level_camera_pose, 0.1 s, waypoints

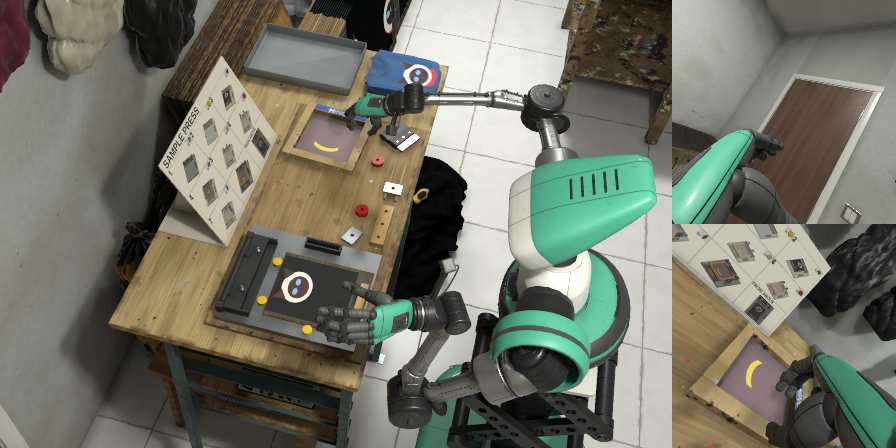R 125 1535 1562, -10 97 21, -92 -17 35, 37, tips 15 21 124, 24 73 125, 6 73 125, -10 40 66, -21 39 59. L 42 1182 768, -92 9 39, 38 44 81, 96, tips 15 12 123, 21 -106 124, 4 -106 125, -13 -107 122, -28 -104 102. Base. Camera 1640, 3 78 62, 100 -4 0
R531884641490597521408483535037t500500500i500500500m500500500r500500500l500500500 L511795442408509539538544581096t500500500i500500500m500500500r500500500l500500500 B500500500

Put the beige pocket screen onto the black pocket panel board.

R531888643494598520408487536037l500500499 L510796442408509539538544581096
